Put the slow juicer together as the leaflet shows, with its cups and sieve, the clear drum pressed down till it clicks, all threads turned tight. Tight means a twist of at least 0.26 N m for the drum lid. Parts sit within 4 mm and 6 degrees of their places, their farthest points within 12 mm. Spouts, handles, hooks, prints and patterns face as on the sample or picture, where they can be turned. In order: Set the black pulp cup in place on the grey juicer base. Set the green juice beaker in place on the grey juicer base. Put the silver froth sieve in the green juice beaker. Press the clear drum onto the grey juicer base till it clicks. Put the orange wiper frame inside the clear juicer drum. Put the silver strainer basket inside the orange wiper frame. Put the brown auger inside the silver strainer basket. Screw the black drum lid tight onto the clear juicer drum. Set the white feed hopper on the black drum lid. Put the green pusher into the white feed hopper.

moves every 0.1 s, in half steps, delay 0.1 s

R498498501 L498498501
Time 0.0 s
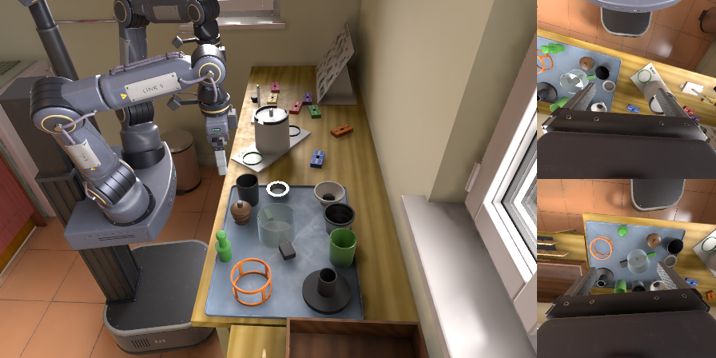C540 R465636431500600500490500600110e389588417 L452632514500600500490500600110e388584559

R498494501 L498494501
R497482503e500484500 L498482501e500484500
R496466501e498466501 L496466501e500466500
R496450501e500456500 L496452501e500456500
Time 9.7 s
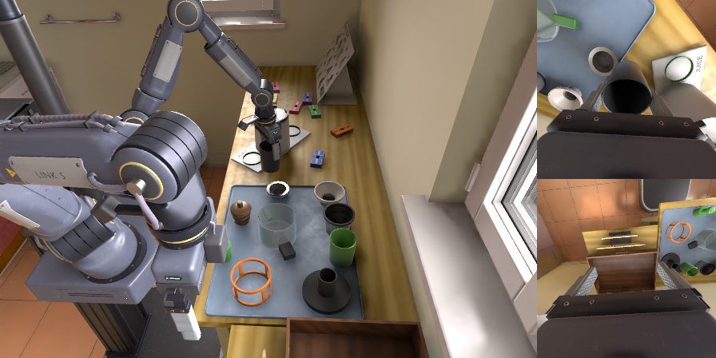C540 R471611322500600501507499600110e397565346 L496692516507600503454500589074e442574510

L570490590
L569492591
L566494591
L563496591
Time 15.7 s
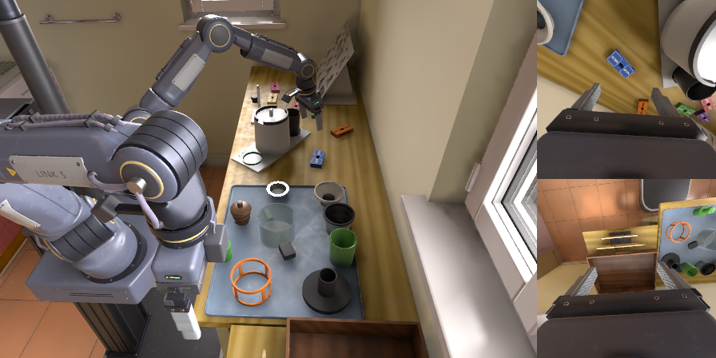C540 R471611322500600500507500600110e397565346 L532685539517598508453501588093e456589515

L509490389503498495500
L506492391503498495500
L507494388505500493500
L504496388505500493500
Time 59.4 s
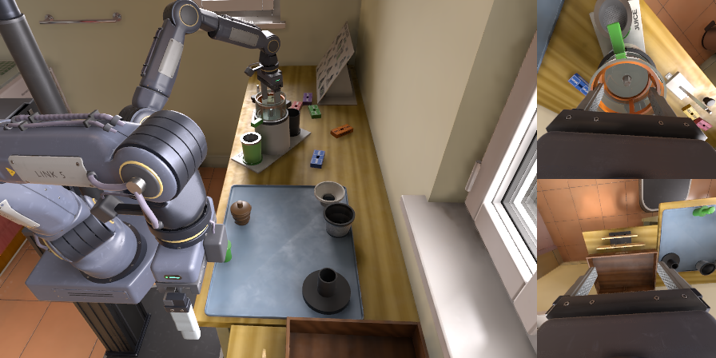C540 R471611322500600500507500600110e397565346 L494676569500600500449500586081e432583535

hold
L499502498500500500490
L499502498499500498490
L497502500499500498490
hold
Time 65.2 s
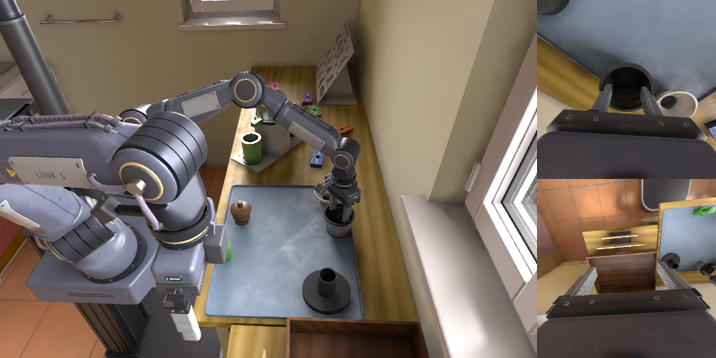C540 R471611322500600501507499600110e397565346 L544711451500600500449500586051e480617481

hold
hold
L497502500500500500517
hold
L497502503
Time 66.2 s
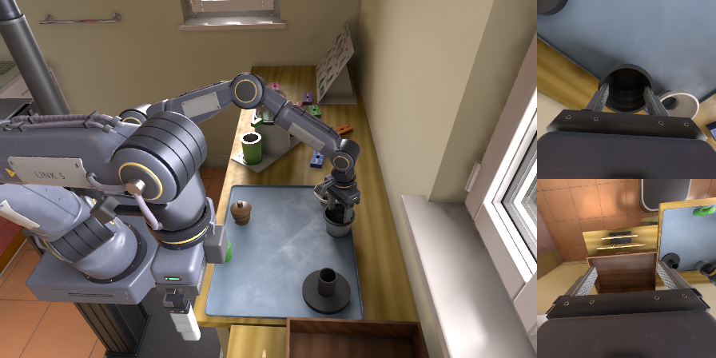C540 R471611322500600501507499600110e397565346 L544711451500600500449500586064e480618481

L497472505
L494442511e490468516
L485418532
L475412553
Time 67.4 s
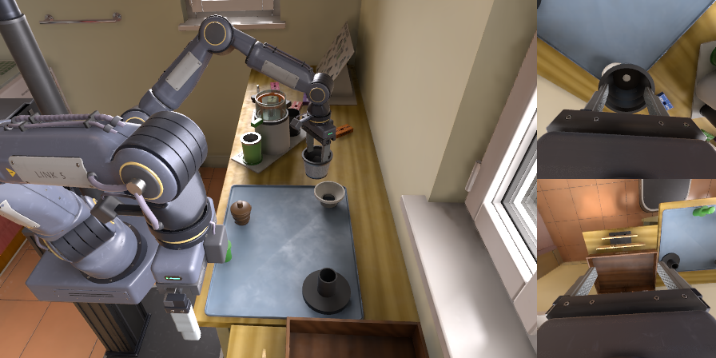C540 R471611322500600501507499600110e397565346 L527676490501600500449501586064e457586509

L458446595e446472547
L458444595
L458442592
L458438592
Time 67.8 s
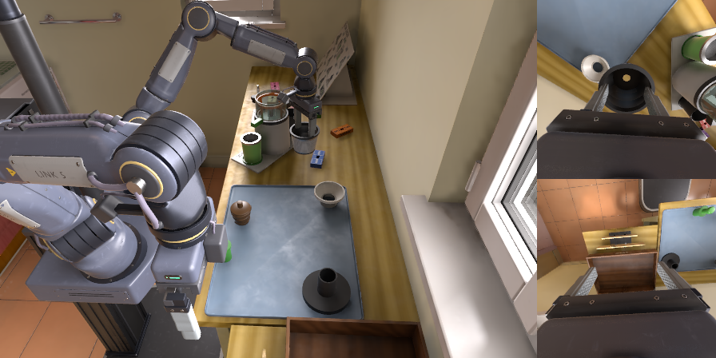C540 R471611322500600501507499600110e397565346 L519665510501600500449500586064e445580518

L461438587
L461436589
L461438589
L459440593
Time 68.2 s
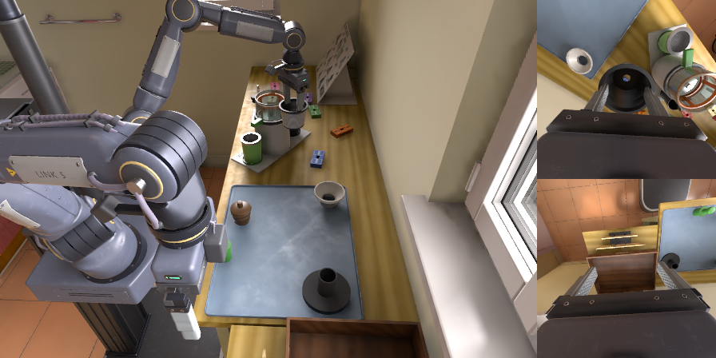C540 R471611322500600500507500600110e397565346 L511652528501600500449501586064e435575521

L458452595
L455462600
L453480602
L454494603
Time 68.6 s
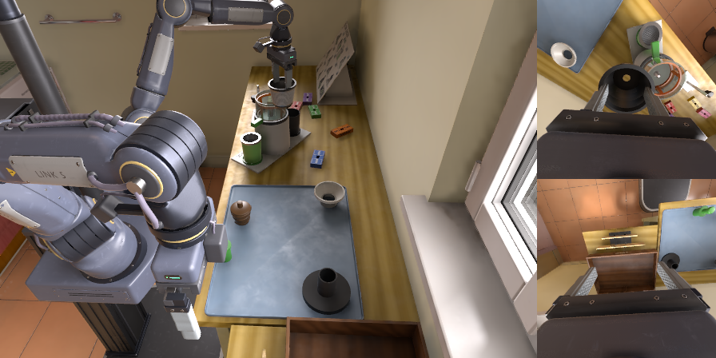C540 R471611322500600500507500600110e397565346 L502645549501600500449501586064e428574524

L458510598
L461518587
L470522563501498502500
L480520538
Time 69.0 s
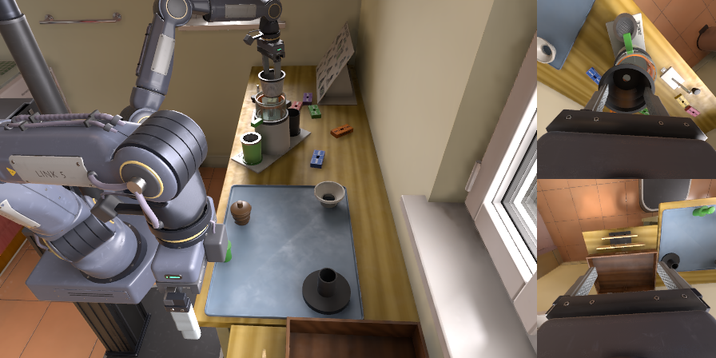C540 R471611323500600500507500600110e397565346 L495648567500600500448500586065e427576529

L492512518
hold
hold
hold
L496516498
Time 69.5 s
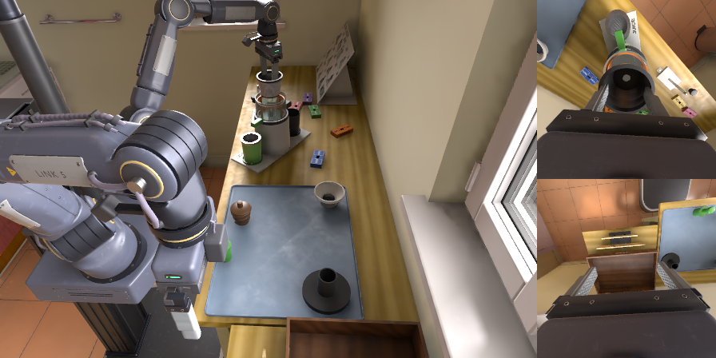C540 R471611322500600500507500600110e397565346 L494650570500600500448500585065e428577529

L496538498
L496554498
L499556498e506514516
L499560498
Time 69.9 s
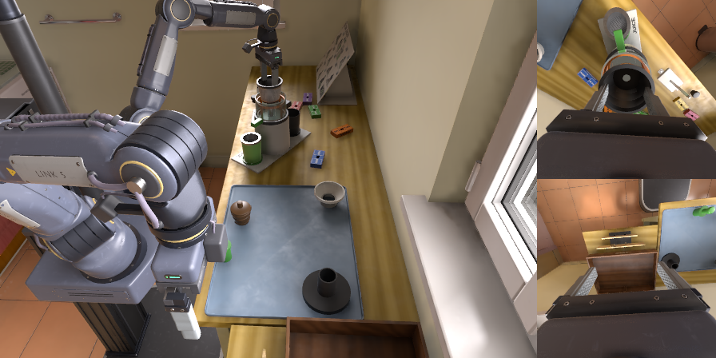C540 R471611323500600500507500600110e397565346 L494659569500600500448500585065e429579531

L497556500
L497544500
L497534500
L499524498
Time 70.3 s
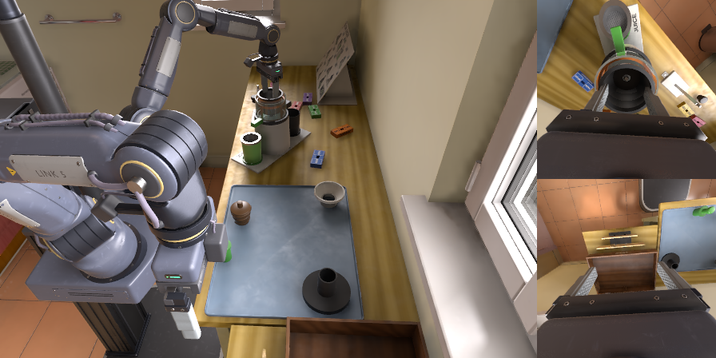C540 R471611323500600500507500600110e397565346 L494670570500600500448500585065e431582534

L499518498
hold
hold
hold
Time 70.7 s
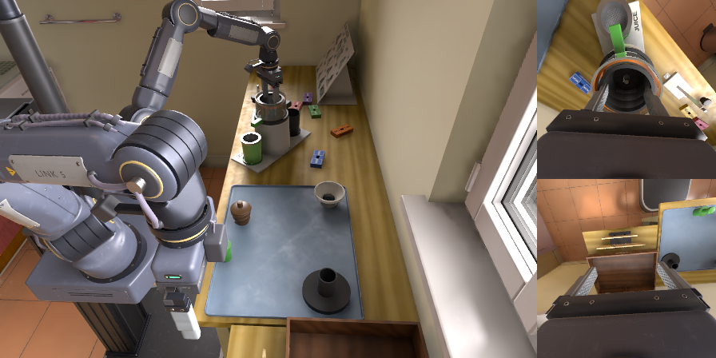C540 R471611322500600500507500600110e397565346 L494673569500600500448500585065e431582534

hold
L497500500500502500490
L497500500500502500490
L497500500500500500490
L499502498500500500479
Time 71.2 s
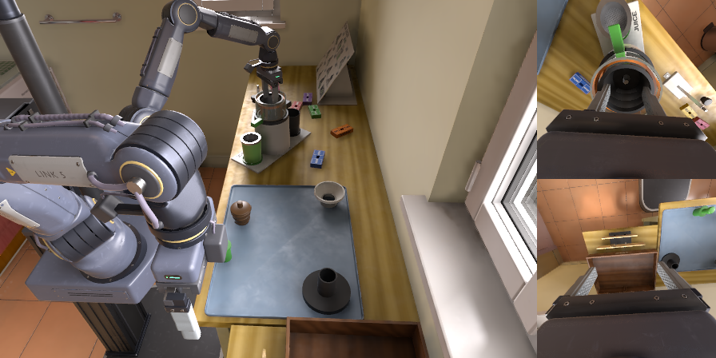C540 R471611322500600500507500600110e397565346 L494673569500600500448500586055e431583534

hold
hold
hold
hold
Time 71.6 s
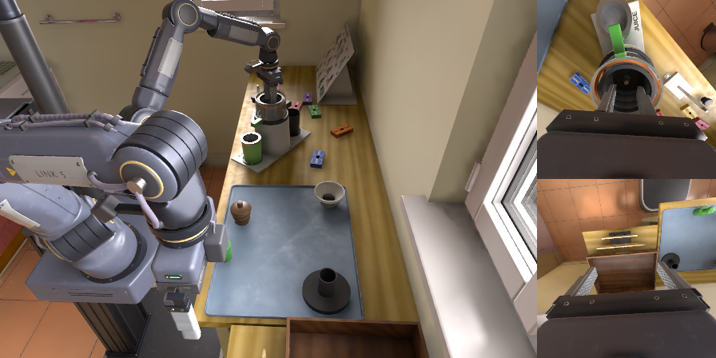C540 R471611322500600500507500600110e397565346 L494674569500600500448500586036e431583534

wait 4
L497498497
hold
hold
hold
L497472497
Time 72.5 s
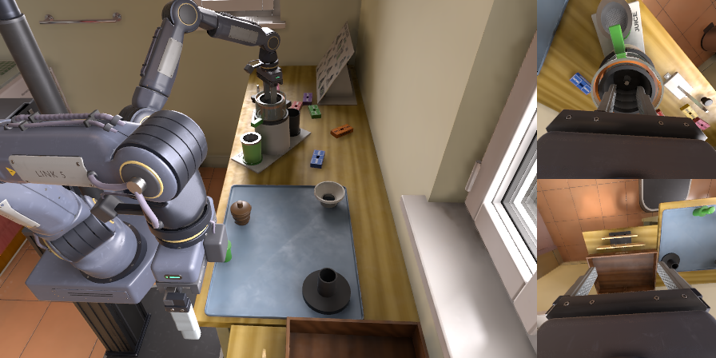C540 R471611322500600500507500600110e397565346 L494674569500600500448500586036e431582534

L495448488
L490442467
L486454441
L485474415
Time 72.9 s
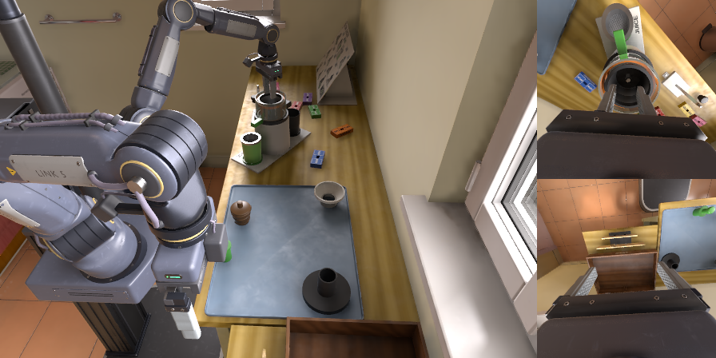C540 R471611323500600500507500600110e397565346 L493665565500600500448500586036e427577529

L485496400
L484516392500502500500
L484528392
L482538394500502500500
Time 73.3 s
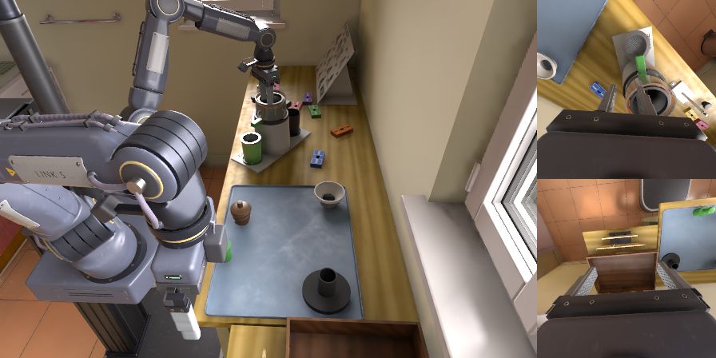C540 R471611322500600500507500600110e397565346 L490665544500600500449500586036e422571523

L480542398
L479542402498502501500
L476544399
L474542403499502498500
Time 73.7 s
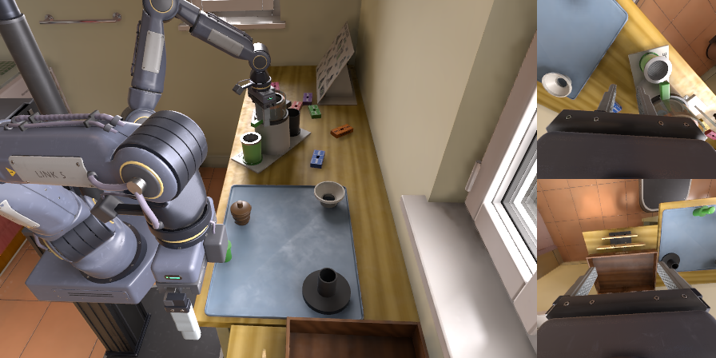C540 R471611322500600500507500600110e397565346 L486674522500600501450499587036e423569520

L472542403499502498500
L467540401500502500500e520504493
L466540403500502500500
L465540401
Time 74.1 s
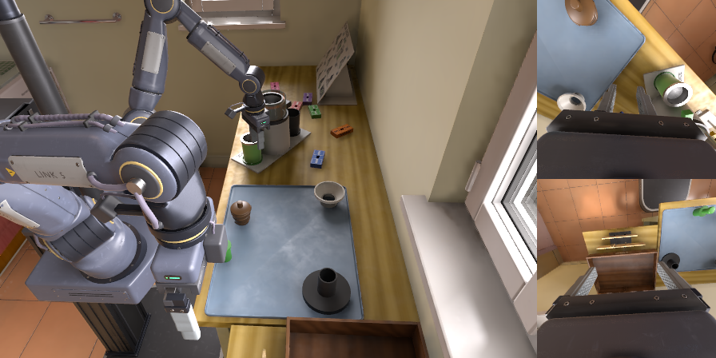C540 R471611322500600500507500600110e397565346 L480683502500600501451499587036e427570518

L463540402498502501500
L459540401498502501500
L460540405
L462538411499502498500
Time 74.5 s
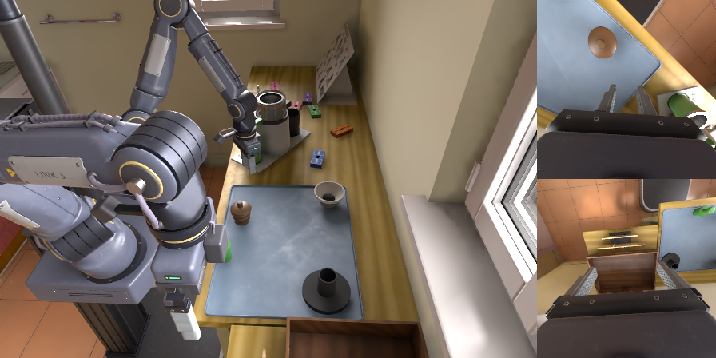C540 R471611322500600500507500600110e397565346 L472692481500600501453499588036e437571511

L463538418
L473532439
L482524460
L490512482
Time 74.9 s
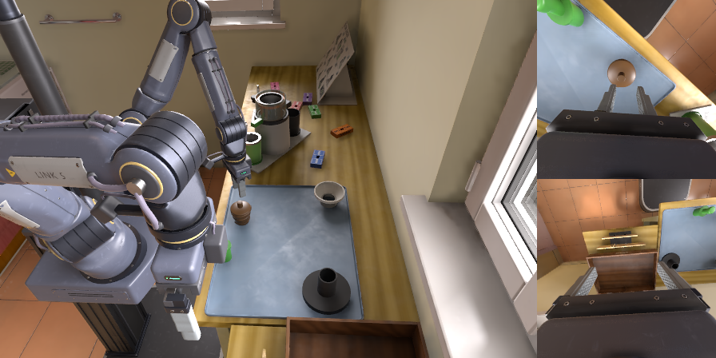C540 R471611322500600500507500600110e397565346 L466699466500600500453500588036e447574500

L495504497
hold
hold
hold
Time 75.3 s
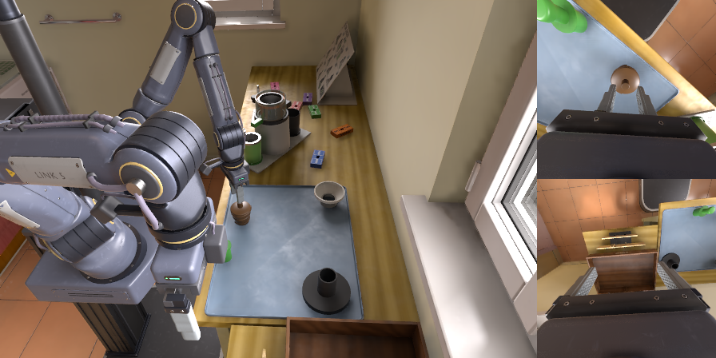C540 R471611322500600500507500600110e397565346 L465700465500600500453500588036e447574499

hold
L501498502
hold
L500500503
hold
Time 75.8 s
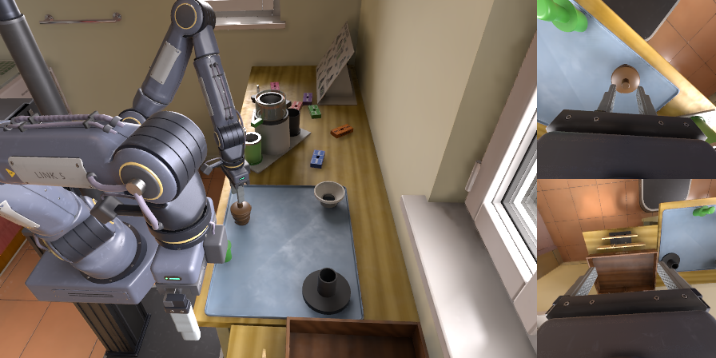C540 R471611322500600501507499600110e397565346 L466700465500600500453500588036e447574500

hold
hold
L499522498
L502542496
L502546496e546530476
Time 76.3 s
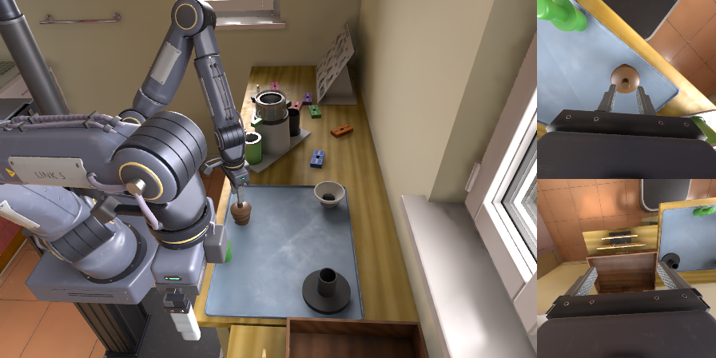C540 R471611322500600500507500600110e397565346 L466703464500600500453500588036e451576497

L500536500500500500500e534524484
L498520501e518514490
Le505504493
L498498501500500500500
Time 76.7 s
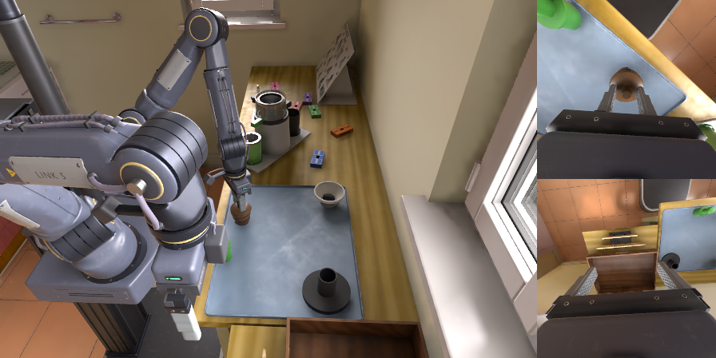C540 R471611322500600501507499600110e397565346 L466710464500600500453500588036e456580494

hold
hold
L498500501500500500464
hold
hold
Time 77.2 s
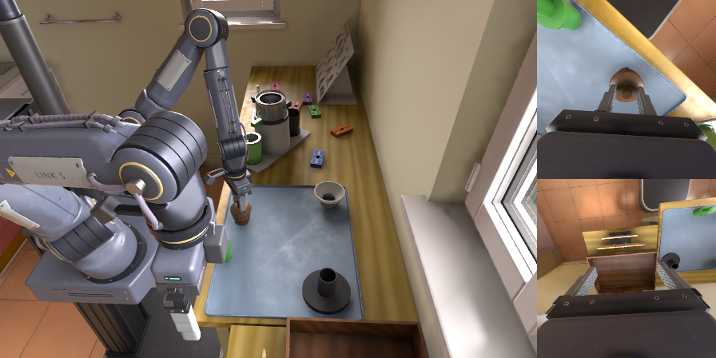C540 R471611322500600501507499600110e397565346 L466710464500600500453500588036e456580494

hold
hold
hold
L500496503
L504478510
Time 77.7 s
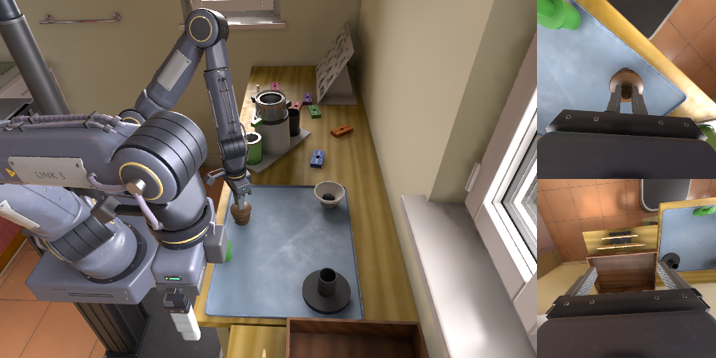C540 R471611322500600501507499600110e397565346 L466710464500600500453500588017e456580495

L511456522
L522444544
L534440563
L541436578
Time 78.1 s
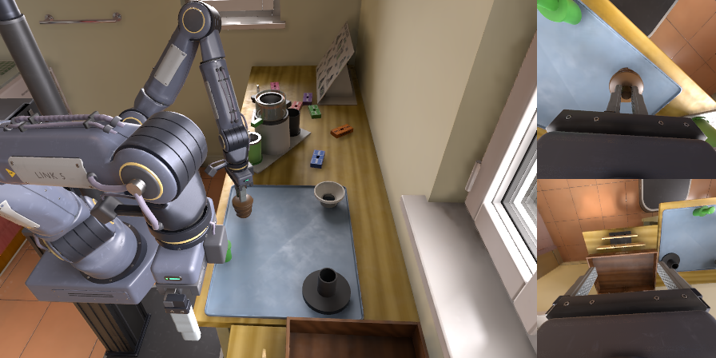C540 R471611322500600501507499600110e397565346 L470701470500600500453500588017e446575507

L542438580
L542438582
L541440584
L541440584
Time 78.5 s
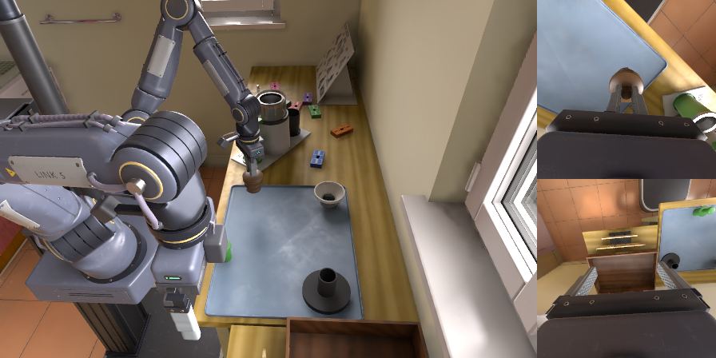C540 R471611322500600501507499600110e397565346 L479688487499600500453500588017e433571516

L539438585
L535438583
L534436585
L531434584
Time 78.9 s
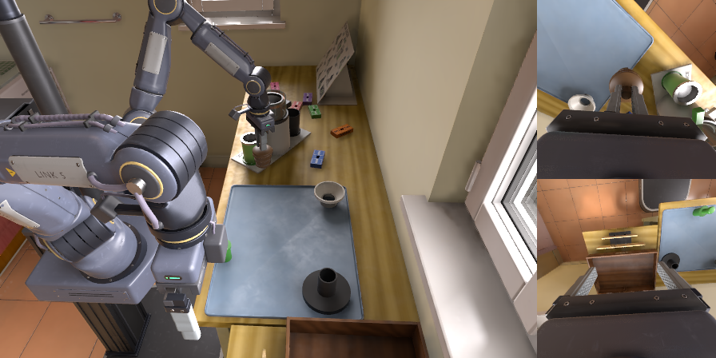C540 R471611322500600501507499600110e397565346 L487676505500600500453500588017e426570519

L528434584
L524432585
L519432586
L515432588
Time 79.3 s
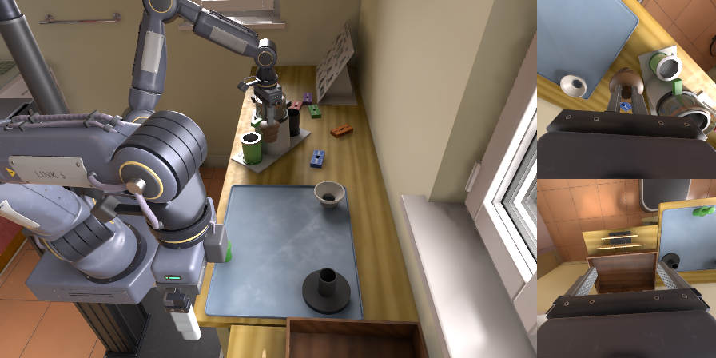C540 R471611322500600500507500600110e397565346 L493662523500600500453500588017e422569520

L511434589
L506438593
L502444594e504512520
L497458598
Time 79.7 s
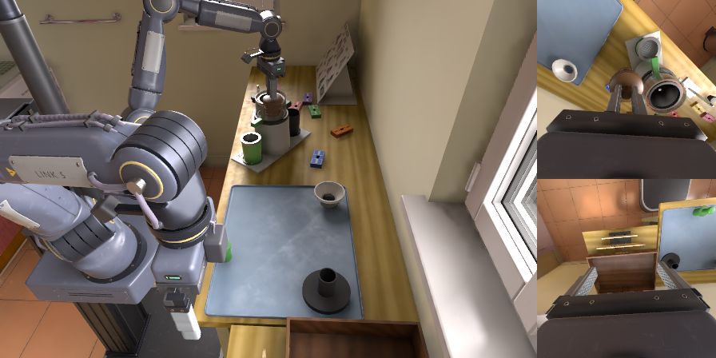C540 R471611322500600500507500600110e397565346 L496649541500600500453500588017e422571523

L494474603
L491498600
L491516590
L491526563
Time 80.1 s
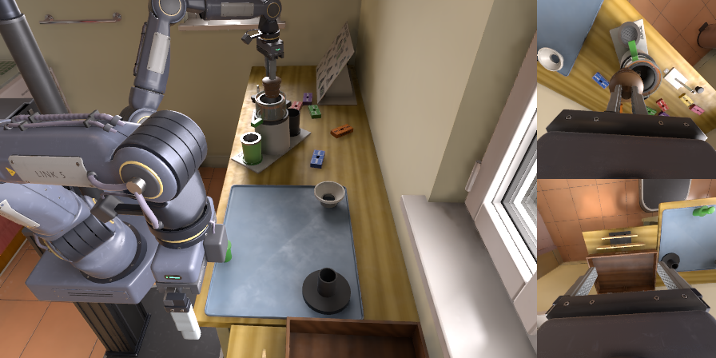C540 R471611322500600500507500600110e397565346 L495645562499600500453500588017e426576528

L493524535
L496514514
hold
L497498500
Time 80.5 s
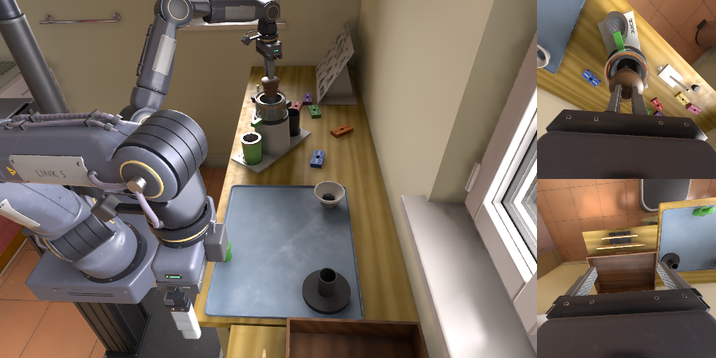C540 R471611323500600500507500600110e397565346 L494650569500600500453500588017e427577530

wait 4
L497496497
hold
hold
hold
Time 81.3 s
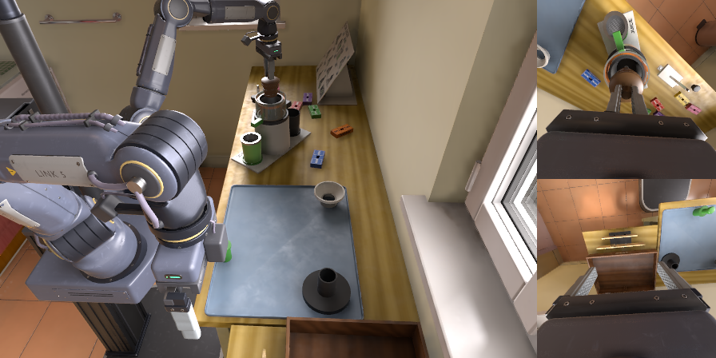C540 R471611322500600500507500600110e397565346 L494650569500600500453500588017e427577530

L497514500500500500508
L496534498
L496550498
L497554500
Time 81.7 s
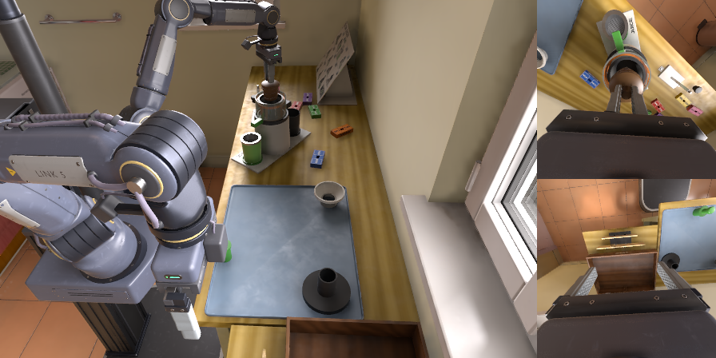C540 R471611322500600500507500600110e397565346 L494656569500600500453500588017e428578531

L497546500
L499534498
L499528498
L497520500499494498500
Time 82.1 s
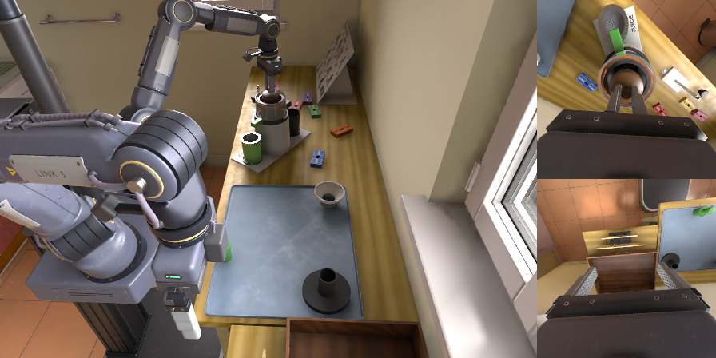C540 R471611323500600500507500600110e397565346 L494665569500600500453500588017e429580533

L497512500499464498500
L499502498500432500500
L500498497500408500500
L500496497500394500500e506498492
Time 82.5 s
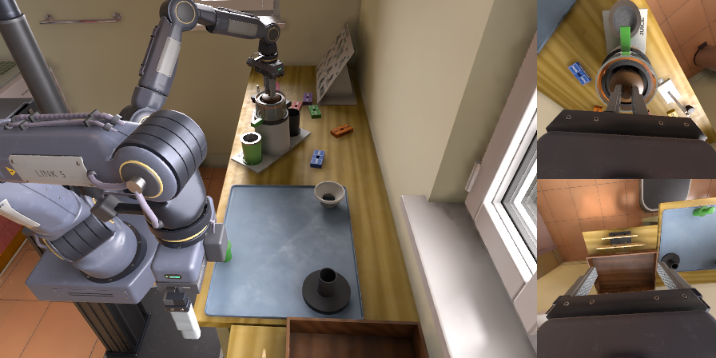C540 R471611323500600500507500600110e397565346 L494667569500600500422500562018e431580531

L499496498500386500508
L499498498500396500500
L499502498500438500500
L499508498500480500500
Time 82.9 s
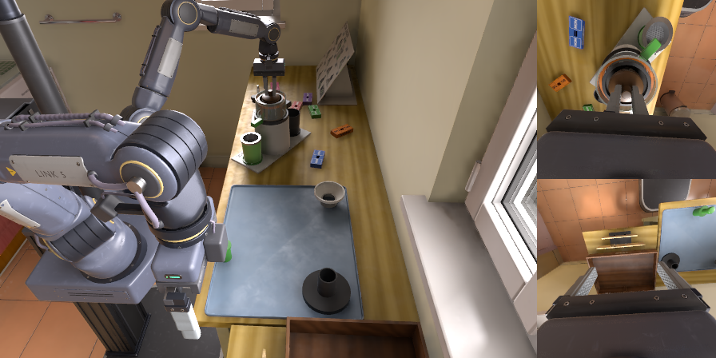C540 R471611322500600500507500600110e397565346 L494667569500600500400500500018e432580530

L499514498500514500500
L499518498499532498500
L497510500499538498500
L497506500502536499500
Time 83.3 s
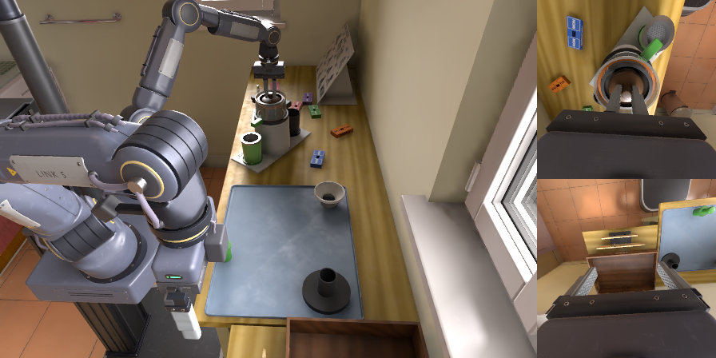C540 R471611323500600500507500600110e397565346 L494670569500600499401500517018e433581531

L497504500502526499500
L499502498500518500500
hold
hold
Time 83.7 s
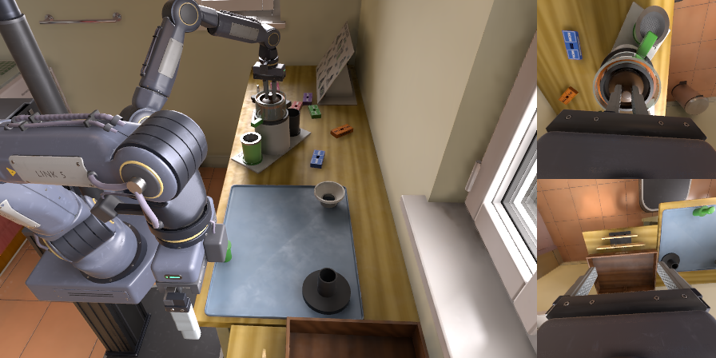C540 R471611322500600500507500600110e397565346 L494671569500600500405500531018e433581531

hold
L497500500500500500539
hold
hold
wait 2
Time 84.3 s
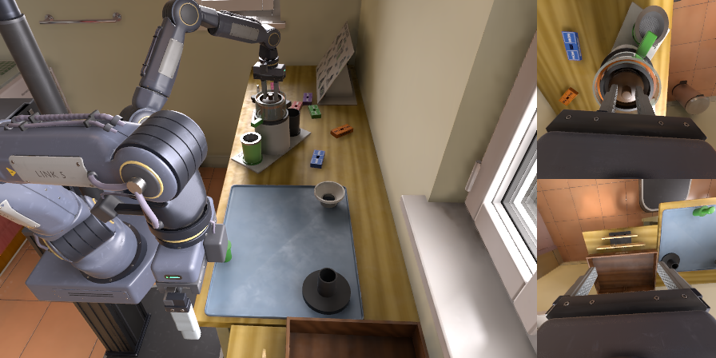C540 R471611322500600500507500600110e397565346 L494671569500600500405500531046e433581532

hold
hold
hold
L499484498
L497460497
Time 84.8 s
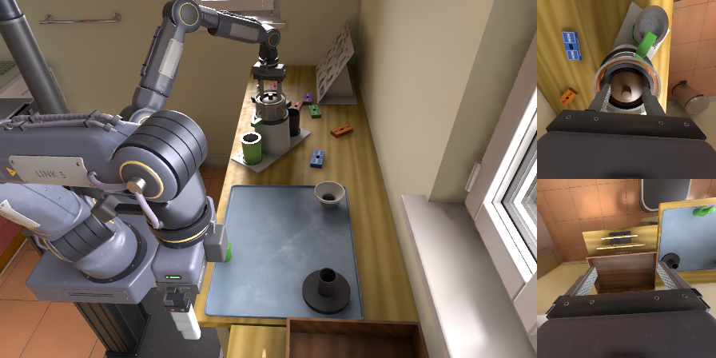C540 R471611322500600500507500600110e397565346 L494671569500600500405500531057e432581531

L501446483
L506450461500504500500
L511462433500508500500
L516470409500512497500
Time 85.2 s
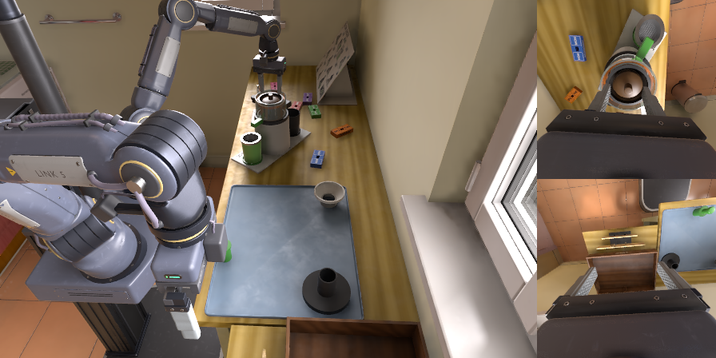C540 R471611322500600500507500600110e397565346 L495661564500600500405500532057e430576527

L519478394500516497500
L518486392502518499500
L518492386500520500500
L519496388499520498500
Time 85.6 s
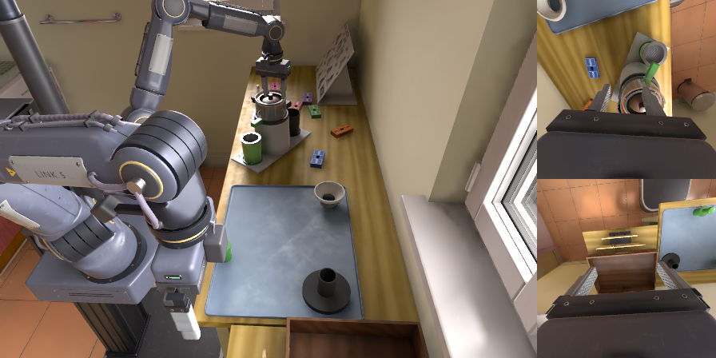C540 R471611322500600500507500600110e397565346 L499658542501600501410501543057e427572521

L519500391499520498500
L518504389500520497500e511498488
L518510392500520497500
L519514391500520497500
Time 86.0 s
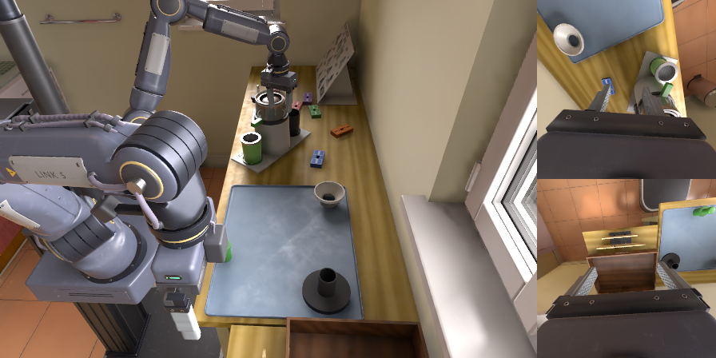C540 R471611322500600500507500600110e397565346 L503658519502600501417502556057e429571518

L519516391500522500500
L518520392500522500500
L519524391500522497500
L519528396500520497500
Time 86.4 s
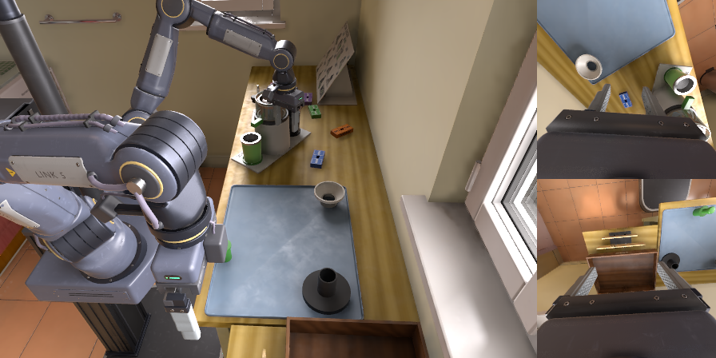C540 R471611322500600500507500600110e397565346 L507662496503600501426502568057e437572513

L519530394500522497500
L519530396500522497500
L517532398500522497500
L517534395502522499500e558530457
